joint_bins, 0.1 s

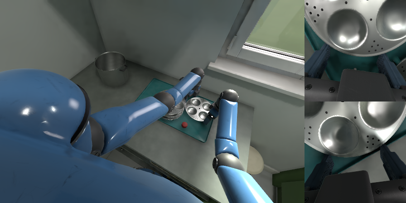R joints -15 35 68 1 -102 -52, 620 -69 26, 1 2 -100, 92 -38 0, 94. L joints -9 52 36 3 -88 -103, 691 106 22, -2 -5 -100, -93 38 0, 94. Torso joints 607. Base. Camera 91 38 744, 50 31 -81, 53 -85 0

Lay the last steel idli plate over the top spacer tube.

128 127 129 128 128 128 255 128 127 128 128 129 128 255 134 128 128 128
